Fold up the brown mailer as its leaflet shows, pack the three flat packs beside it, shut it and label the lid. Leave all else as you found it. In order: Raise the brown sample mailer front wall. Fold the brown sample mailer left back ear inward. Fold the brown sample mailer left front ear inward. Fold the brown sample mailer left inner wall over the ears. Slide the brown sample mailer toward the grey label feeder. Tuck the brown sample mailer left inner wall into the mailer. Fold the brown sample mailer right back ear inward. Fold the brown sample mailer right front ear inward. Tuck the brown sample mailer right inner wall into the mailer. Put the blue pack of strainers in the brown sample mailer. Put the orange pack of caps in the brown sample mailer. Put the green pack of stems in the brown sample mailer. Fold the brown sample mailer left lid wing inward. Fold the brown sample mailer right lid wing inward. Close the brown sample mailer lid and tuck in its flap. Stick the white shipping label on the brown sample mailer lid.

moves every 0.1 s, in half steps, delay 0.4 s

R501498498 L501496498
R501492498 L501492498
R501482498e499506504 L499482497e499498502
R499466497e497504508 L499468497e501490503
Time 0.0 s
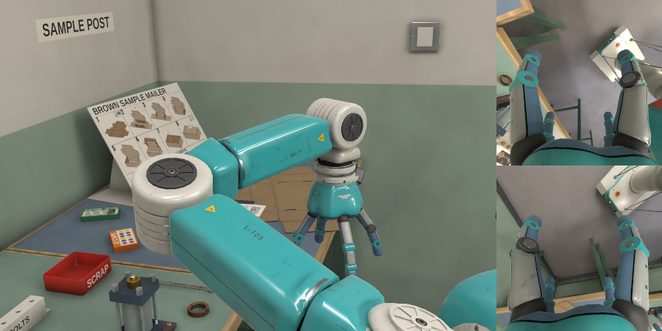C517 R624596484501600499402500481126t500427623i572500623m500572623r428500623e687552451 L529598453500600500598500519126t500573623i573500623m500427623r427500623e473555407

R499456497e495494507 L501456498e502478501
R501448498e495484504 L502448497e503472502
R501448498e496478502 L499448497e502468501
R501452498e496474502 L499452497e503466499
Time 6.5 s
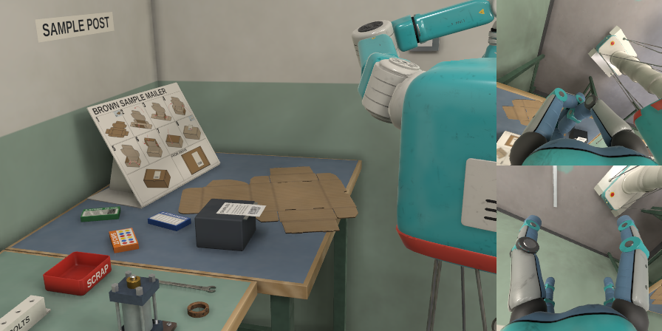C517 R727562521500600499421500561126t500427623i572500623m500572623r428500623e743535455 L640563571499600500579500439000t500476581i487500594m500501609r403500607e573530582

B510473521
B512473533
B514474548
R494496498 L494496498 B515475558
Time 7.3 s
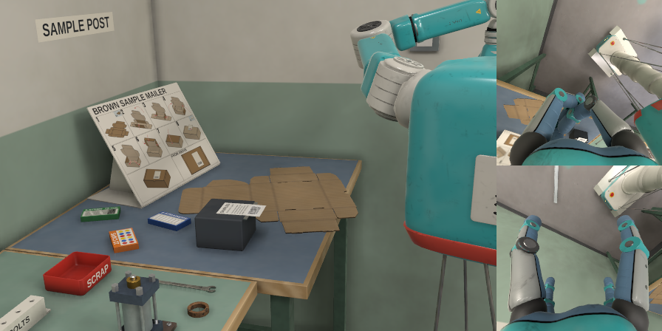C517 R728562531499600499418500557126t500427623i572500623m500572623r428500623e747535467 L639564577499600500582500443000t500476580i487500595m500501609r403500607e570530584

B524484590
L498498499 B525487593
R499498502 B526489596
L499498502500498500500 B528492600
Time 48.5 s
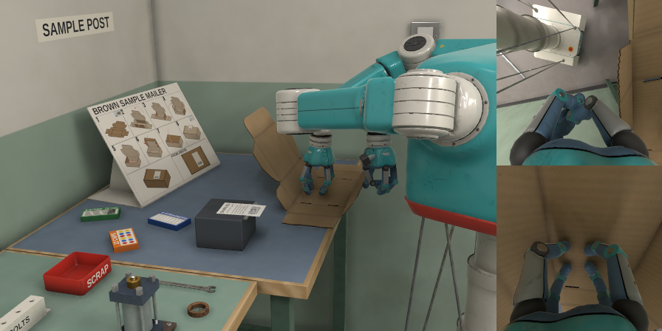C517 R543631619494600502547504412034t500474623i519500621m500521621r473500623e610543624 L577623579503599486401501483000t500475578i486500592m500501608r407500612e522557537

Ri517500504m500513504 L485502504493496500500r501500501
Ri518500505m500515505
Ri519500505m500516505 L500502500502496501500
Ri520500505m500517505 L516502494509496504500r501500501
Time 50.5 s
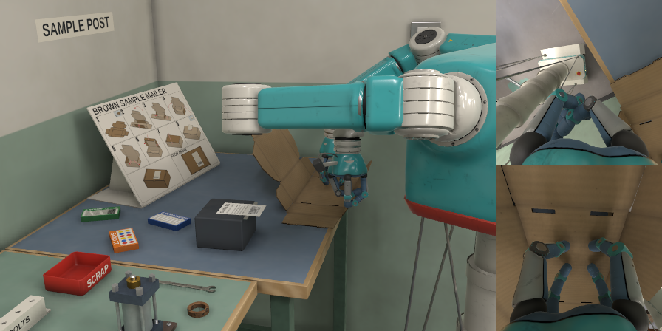C517 R558630633500600500547500412041t500473623i527500623m500527623r473500623e621540634 L547616545499598482402502521000t500475578i486500592m500501607r401500606e495549506

L503498499500500500500
hold
hold
R501498498
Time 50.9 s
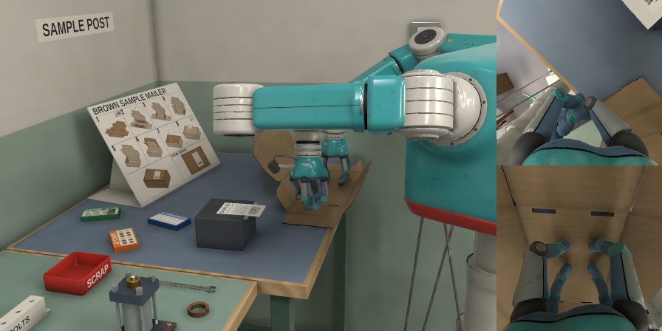C517 R558630633500600500547500412041t500473623i527500623m500527623r473500623e621540634 L529619548497597476407506535000t500475578i487500592m500501607r401500606e493548501

hold
L502496497
R502498497 L503496495
hold
hold
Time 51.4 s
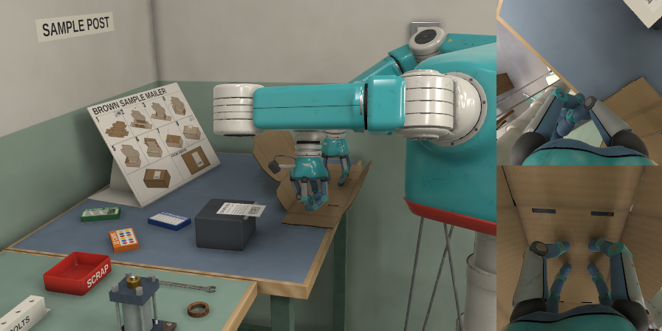C517 R557630633500600500547500412041t500473623i527500623m500527623r473500623e621540634 L529619548497597476407506535000t500475578i487500592m500501607r401500606e493548502

R500500500500506500500t500498500i502500500m500502500r498500500 L477510516501476506500
R500504500500510500500t500490500i510500500m500510500r489500500 L451522532502454511500
R501508498t500490500i511500500 L442528538503446514500
R501508498 L447532534504448512500
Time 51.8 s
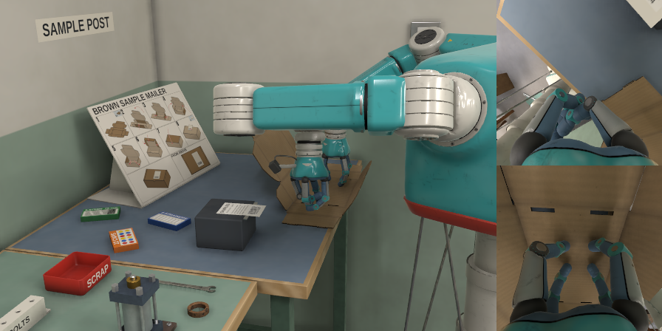C517 R558630633500600500547500412041t500473623i527500623m500527623r473500623e621540634 L530618547497597476407506535000t500475578i487500592m500501607r401500606e493548501

R503504499i506500500m500504500 L468542522503466507500
Ri507500500m500503500 L486546510501486503500
Ri507500501m500504501 L499534502501496503500
Ri507500501 L507514497r501500500
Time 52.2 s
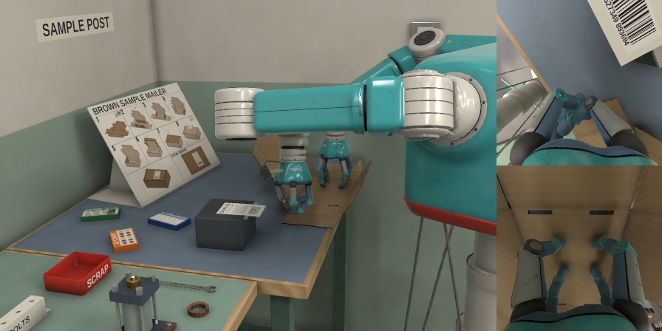C517 R557631633500600500543500410057t500464623i533500623m500535623r465500623e620541634 L520624554497597476400498504000t500475578i487500592m500501607r401500606e494550502

Ri506500501m500504501 L513506492r503500503
R503504499i506500501m500504501 L520504492r505500504
R503504499500498500500i506500501 L525504488497498498500r505500504
R503504499500494500500i506500501m500505501 L529504483494496498500r505500504
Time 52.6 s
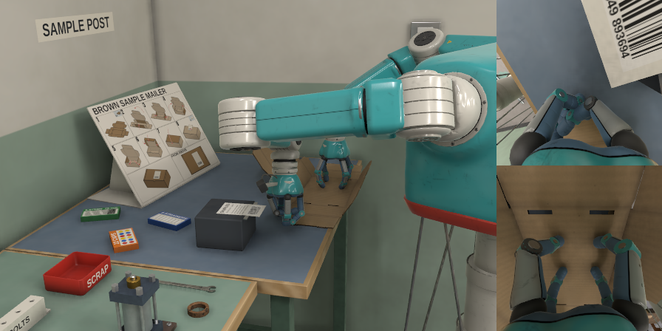C517 R557631633500600500543500410060t500463623i536500622m500536623r463500623e620541633 L517631556497597478400495492000t500475578i486500592m500501607r399500604e495555504

R503504499500490500500 L532504481494492498500r505500504
R503504499500488500500 L538504480494490498500r505500504
R503504499501488503500 L535504480494492498500r505500504
R503504499501490503500i504500501 L531504483494494498500
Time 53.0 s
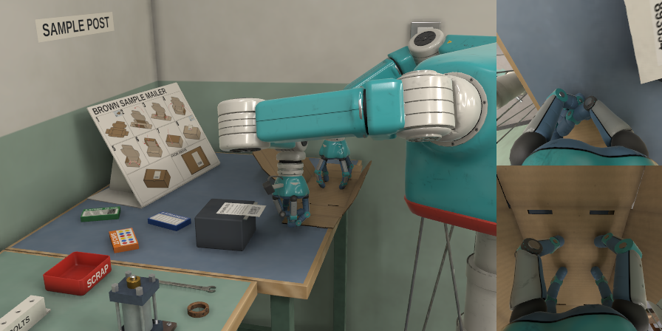C517 R557631633500600500544500410060t500463623i537500623m500536623r463500623e620541633 L520632555498598479401495490000t500475578i486500592m500501607r401500605e495556503

L523504487494496498500r505500504
R502506501500496500500i503500501 Le503496509
R502510501 L498496496
R502516501i502500502 L485488497492502497500
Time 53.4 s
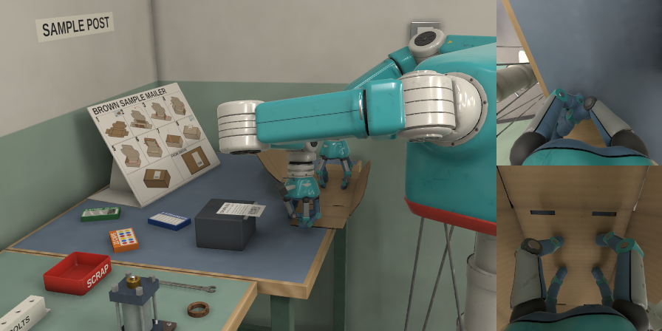C517 R558631633500600500551500414063t500463623i539500623m500539623r463500623e620541634 L527632552499598479402495482000t500475578i486500592m500501607r401500606e495556503

R502520501i501500502 L478482497
R503522499i500500502m500501501 L475480497r501500501
Rm500500501 L486484500r498500498
Ri499500502 L494492501r497500497
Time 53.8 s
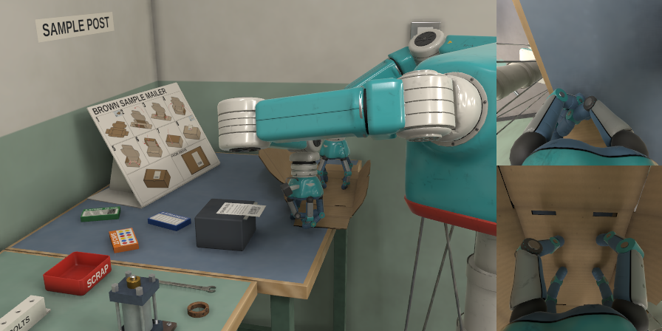C517 R558631633501600500553500415063t500463623i540500623m500539623r463500623e620541634 L528631552500598479402495480000t500475578i487500592m500501607r403500607e495555503

Lr497500497
Ri498500502m500499501
hold
Ri497500502r499500501
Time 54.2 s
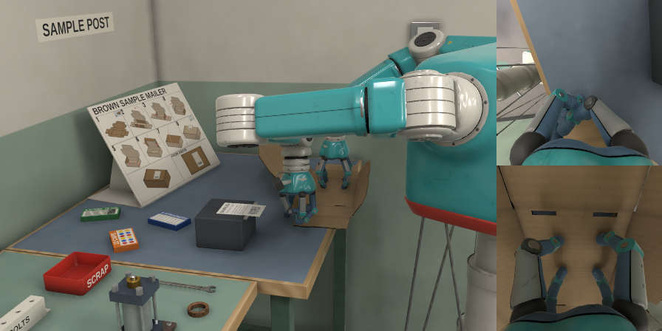C517 R558631633501600500553500415064t500463623i540500623m500540623r463500623e620542633 L524628551501597477402496480000t500475578i486500592m500501607r405500609e494553502

Rm500498501 L498498503
L497500505
Ri496500501 L498500503
Rm500497500
Ri495500501
Rr498500500
L488496507497508498500
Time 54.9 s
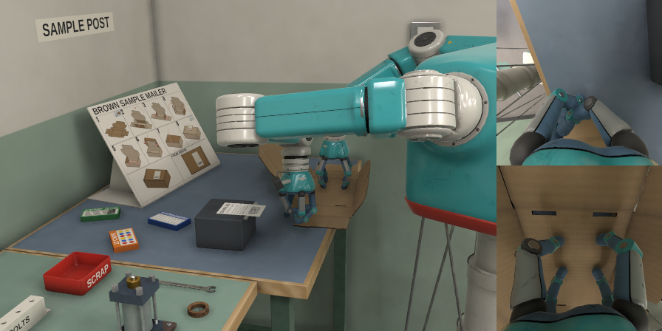C517 R558631633501600500553500415063t500463623i540500623m500539623r463500623e620542633 L524628551500597476402496481000t500475578i486500592m500501607r405500609e494553502

Ri494500501m500496500 L467492513490524490500
L459488521481526485500
Ri493500500 L466482521474516485500
Rm500495500 L475476522471508485500
L477476523470504487500
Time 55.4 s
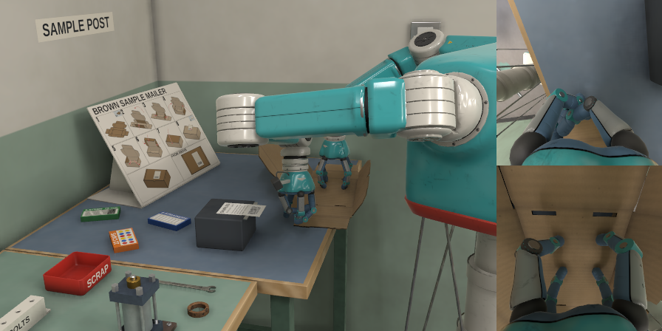C517 R558631633501600501553500415063t500463623i540500623m500539623r463500623e620542633 L523628552500597475402496483000t500475578i486500592m500501607r405500609e494553502

Ri492500500 L477486530481514489500
Rm500494500 L475506544505532493500
Ri491500501 L476514549521542495500
L486512546523544494500
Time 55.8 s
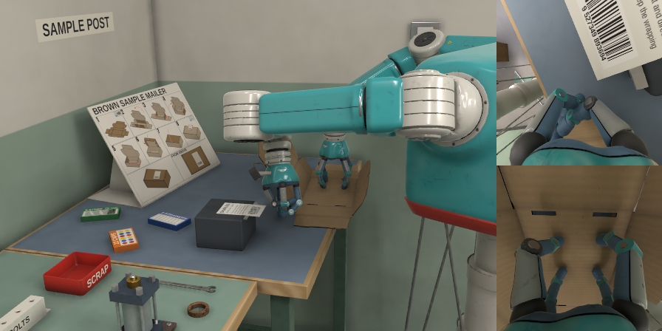C517 R558631633501600501553500415063t500463623i540500623m500539623r462500623e620542633 L515624555507591459400506496000t500475578i486500592m500501607r405500609e498553510

Rm500494500 L505498528519534496500
Ri490500500m500494500 L537484496518518498500
L567476488515498503500r496500497
Rr499500501 L590476503509478508500r495500496
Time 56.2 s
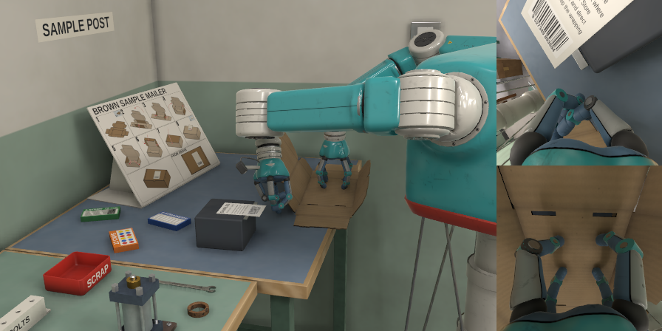C517 R558631633501600500553499415063t500463623i540500623m500539623r462500623e620542633 L510624564504590456402512516000t500475578i486500592m500501607r405500609e503554518

Ri490500500 L595486531508466513500r495500496
L588504553511462515500r495500495
Ri490500500 L564520563513462513500r496500496
L536526564512464511500r500500499
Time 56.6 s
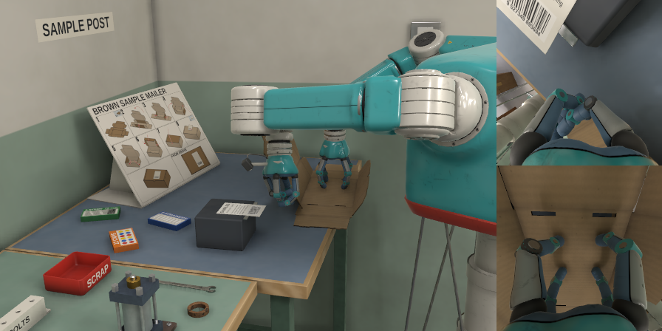C517 R558631633502600501553500415062t500463623i539500623m500538623r462500623e620542633 L515623565499595467406510532000t500475578i486500592m500501607r405500609e500551515

Ri489500500 L510526556512470508500
Rr500500501 L495526543511474502500
L491522528507482500500r498500498
L494512513r496500496
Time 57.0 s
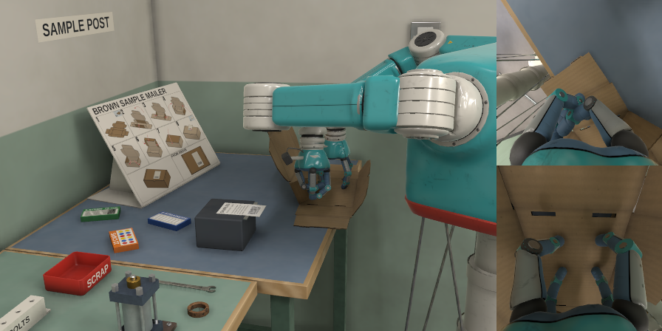C517 R558631633501600500553500415061t500463623i539500623m500537623r462500623e620541633 L536623575496597476400497505000t500475578i486500592m500501607r400500605e507552525

Ri489500499m500497500 L498492489498508499500r496500496
L502470462491526499500r498500498
Ri488500499m500498500r501500500 L489460439485538494500
Rm500499500 L462464425482544488500
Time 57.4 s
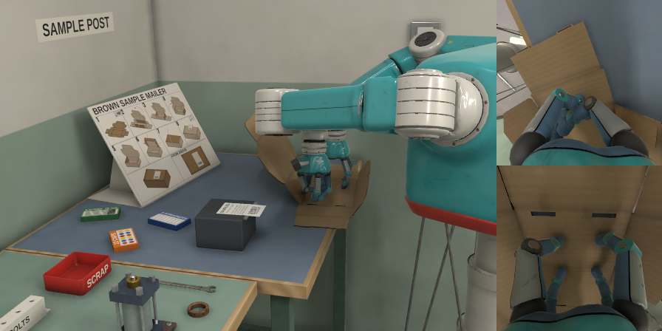C517 R558631633501600501553500415060t500463623i539500623m500536623r462500623e620541633 L537628584497598482401494485000t500475578i486500592m500501607r403500608e512556529

Ri491500500 L468476415485534487500
Ri492500500 L514492405491516496500
Rm500499500 L555502402495504504500
Rm500500501 L570506405498500506500
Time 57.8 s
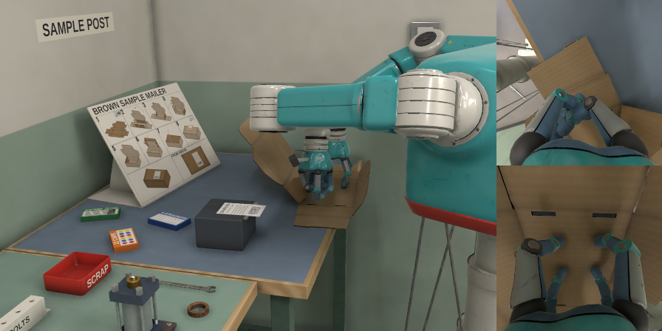C517 R558631633501600500553500415060t500463623i536500623m500536623r462500623e620541633 L536623577495597477400496502000t500475578i486500592m500501607r401500606e508553526

Ri493500500m500501500 L578514418500496507500
L593526435500492510500
L603532456501490513500
Ri494500501m500502501r501500501 L605534470502488511500
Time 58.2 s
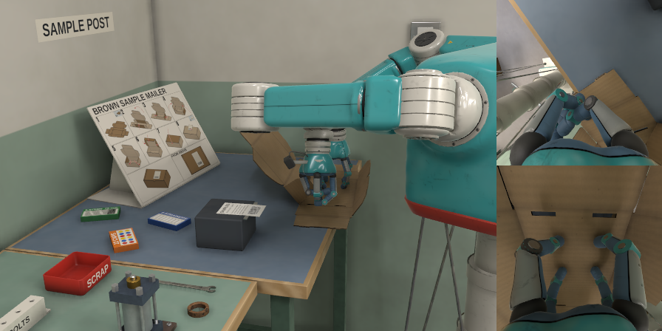C517 R558631633501600500553500415060t500463623i536500623m500536623r462500623e620541633 L538621556495596471402500518000t500475578i486500592m500501607r401500606e500550515

L585524500502490508500
Rr502500501 L548508547
Ri495500501m500503501 L520496570500496500500
L504490561500492500500
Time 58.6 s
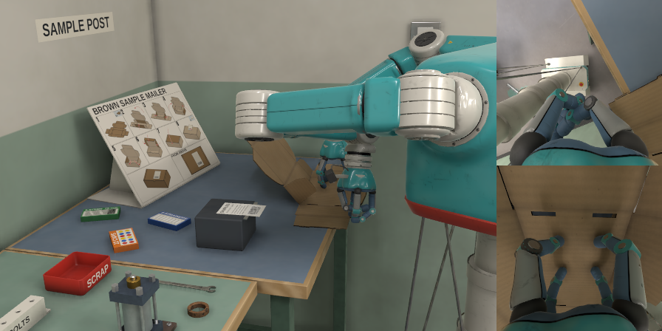C517 R558631633501600500553500415060t500463623i536500623m500536623r462500623e620541633 L557626541489595472401492513000t500475578i486500592m500501607r401500606e504556519

Rm500504501 L477480540500500500500
Ri496500501 L438464523499514497500
L414458526499526494500
Rm500505501 L412466547498532492500
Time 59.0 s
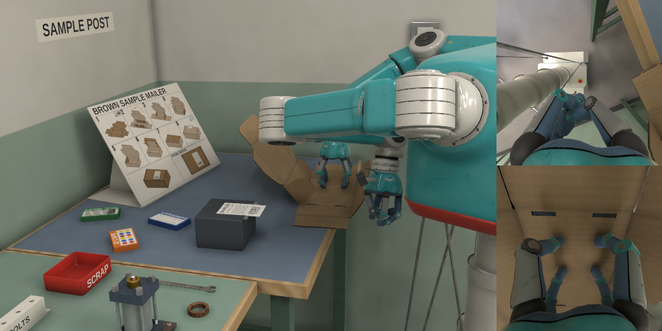C517 R558631633501600500553500415060t500463623i536500623m500536623r462500623e620541633 L570629548486595472401488508000t500475578i486500592m500501607r401500606e514560530

Ri497500501 L427482571500536490500
Rm500505501 L446500586503540488500
L470514586506540487500r499500499
Rm500506501 L495522574507536490500r499500499
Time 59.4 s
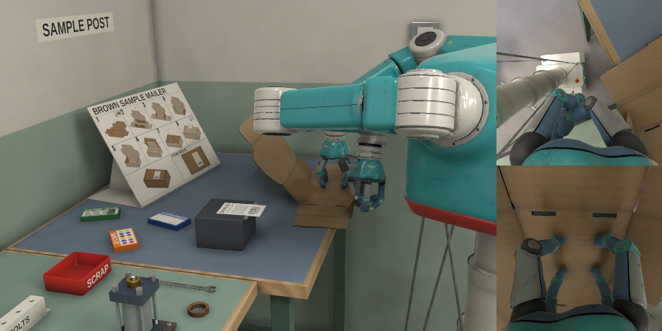C517 R558631633501600501553500415060t500463623i536500623m500536623r462500623e620541633 L559622555486595472402490516000t500475578i486500592m500501607r401500606e510554528

Ri497500501r501500500 L515526556507530493500r499500499
L522528539506526495500
Ri498500501m500506501 L517522521504518498500
L509512508503508499500
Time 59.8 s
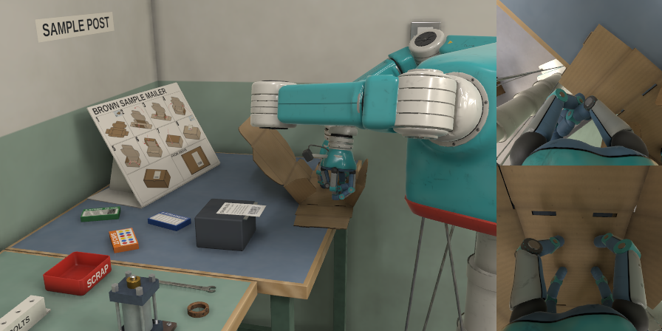C517 R558631633501600501553500415060t500463623i537500623m500536623r462500623e620541633 L547621569487596477408497540000t500475578i486500592m500501607r402500607e511552529

L495492489499494502500
L479472466492476504500
Ri499500501 L477462441492462509500
Rm500507501 L496466417491454513500
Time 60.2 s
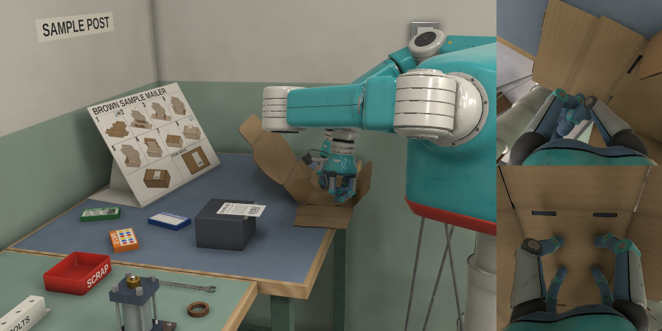C517 R558631633501600500553500415061t500463623i537500623m500537623r462500623e620541633 L551627581487598484420499560000t500475578i486500592m500501607r402500607e516555533

L508476428492464512500
L506488463
L500496493499496502500
R503522499 L499500502
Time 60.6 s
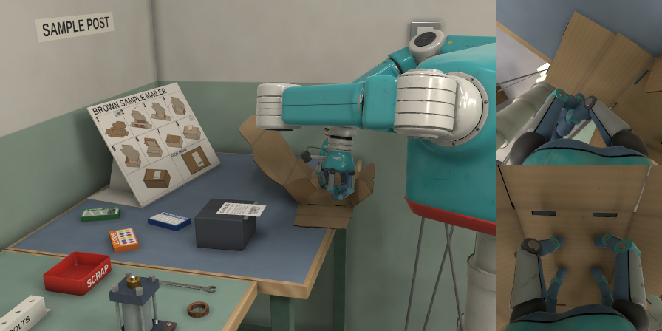C517 R558631633501600500553500415061t500463623i537500623m500537623r463500623e620541633 L548623574487597480412498547000t500475578i486500592m500501607r401500606e512553529

Ri499500501
Rm500507501
Ri500500501
Ri500500502m500508502 L500500500
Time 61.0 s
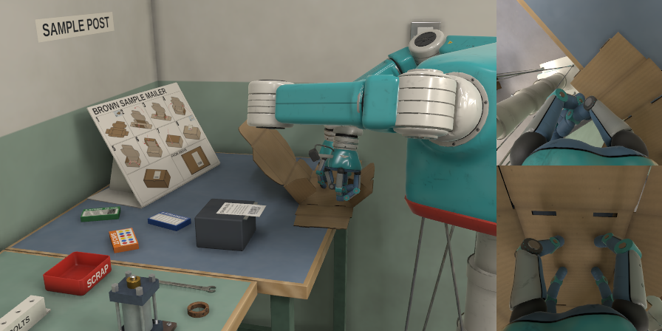C517 R558631633501600500553500415061t500463623i537500623m500537623r463500623e620542633 L549620564485596475405494532000t500475578i486500592m500501607r401500606e508551526

Rr500500501 L525504481502488497500
L561512457505472493500
L583522453508466491500
L593530464510468492500
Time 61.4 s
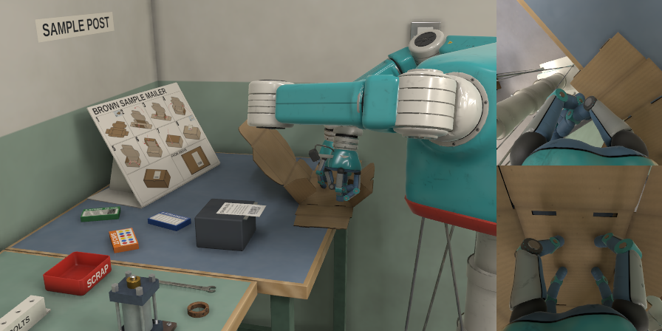C517 R558631633501600500553500415061t500463623i537500623m500537623r463500623e620542633 L549620564485596474405494532000t500475578i486500592m500501607r401500606e508551526

Ri501500502 L588536488512472493500
Rr499500500 L579536515512476496500
L555528543511482498500
Rm500508501 L526516564508490498500
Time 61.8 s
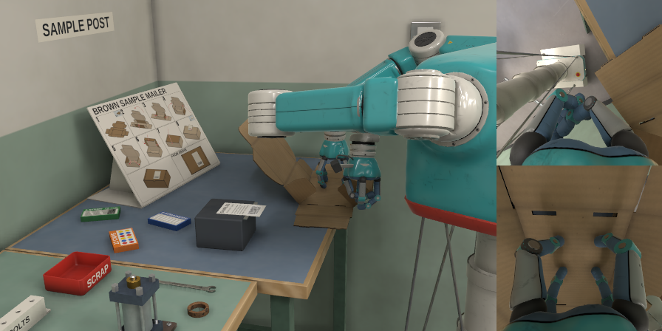C517 R558631633501600500553500415061t500463623i537500623m500537623r463500623e620542633 L563624555494597477401497513000t500475578i486500592m500501607r401500606e508556525

L499496555504494498500
L480476530
Ri502500502 L472468512
Rm500509501r499500500 L471470507
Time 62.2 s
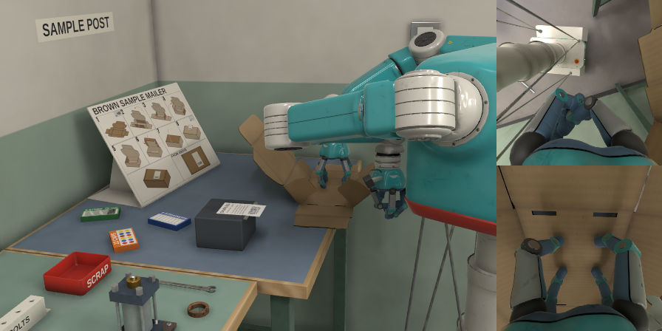C517 R558631633501600500553500415061t500463623i537500623m500537623r463500623e620542633 L578630560500599485400499497000t500475578i486500592m500501607r401500606e516564531

L470474508
L470478508
L473486508
L478492507
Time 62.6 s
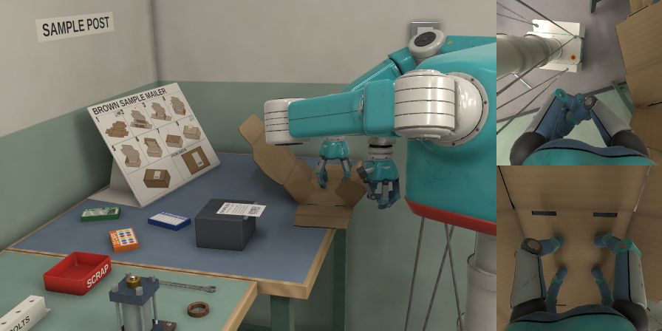C517 R558631633501600500553500415061t500463623i537500623m500537623r463500623e620542633 L574626566501599486400500495000t500475578i486500592m500501607r401500606e517561532

L484494506
Ri503500502
Rr498500501 L504500501
L514504497
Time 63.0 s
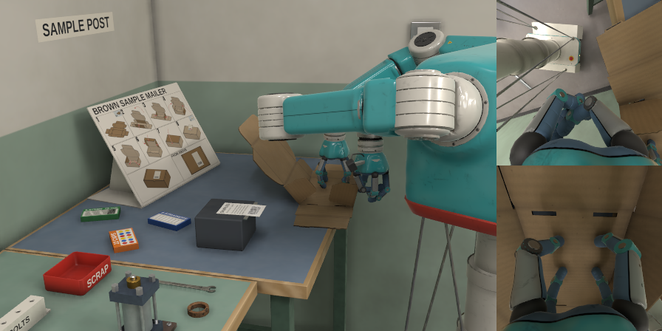C517 R557631633501600500553500415062t500463623i537500623m500538623r463500623e620542633 L569623568501599486400500496000t500475578i486500592m500501607r402500607e513558530

L525510495
L532516493
Ri503500502 L526524462
Rm500507502 L513528421498498499500
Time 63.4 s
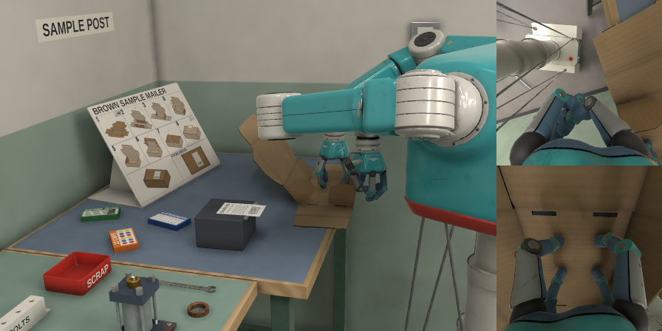C517 R557631633501600500553500415062t500463623i537500623m500538623r463500623e620542633 L568622568501599486400500496000t500475578i486500592m500501607r402500607e513558529

L493518401496494499500
Ri504500502m500506502 L477504399493492500500
L467496403491490499500
Rm500505501r497500500 L466494404489490498500
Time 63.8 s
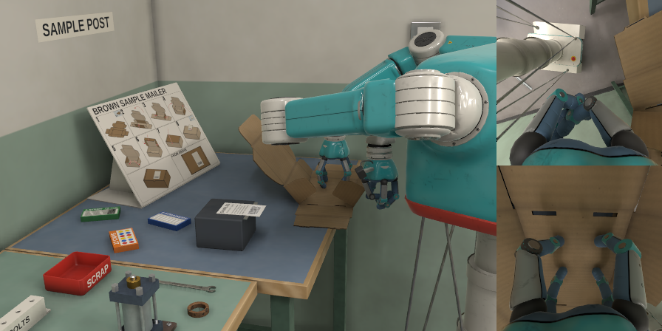C517 R557631633501600500553500415063t500463623i537500623m500539623r463500623e620542633 L574627562501599486400500495000t500475578i486500592m500501607r401500606e515561530

L476496433
L489498473496498499500
hold
Rm500504501
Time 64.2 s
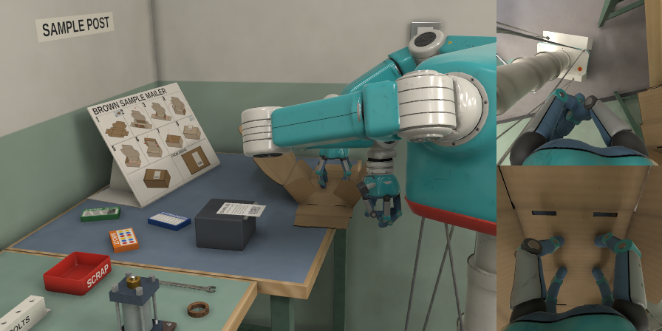C517 R557631633501600500553499415063t500463623i537500623m500539623r463500623e620542633 L570628542502598482401500490000t500475578i486500592m500501607r401500606e505563519

L499498502500500500500
L494512501
Ri505500501r499500500 L490532500
Rm500503501 L487544501e500518490
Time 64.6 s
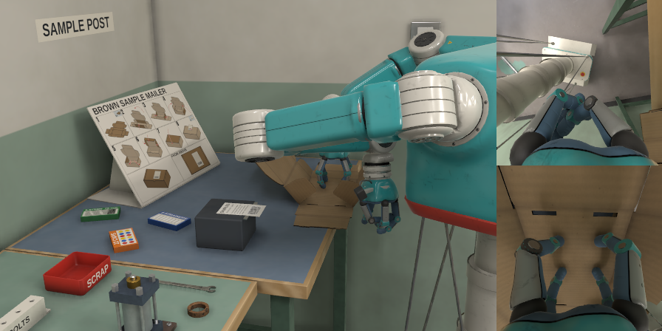C517 R557631633501600500553499415063t500463623i537500623m500539623r461500623e620542633 L567628533503598479401501487000t500475578i486500592m500501607r401500606e501563512

Rr500500501 L487546501
Rr500500501 L466532508
Ri505500502 L437510515
Rm500502501 L444472515
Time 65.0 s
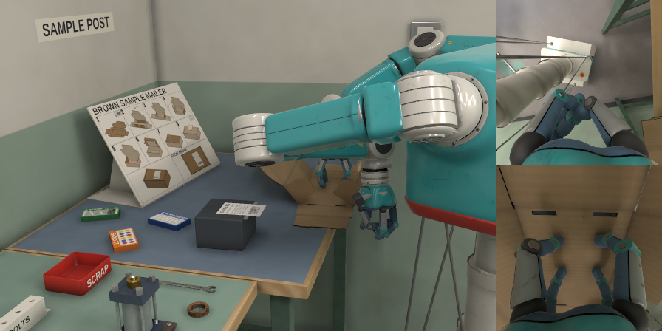C517 R557631633501600500553500415063t500463623i537500623m500539623r461500623e620542633 L566632533504598479401501487000t500475578i486500592m500501607r401500606e501565511

Rr501500500 L474432509
L501402523
Rm500501501 L511386544e504428537
L510392570502502501500
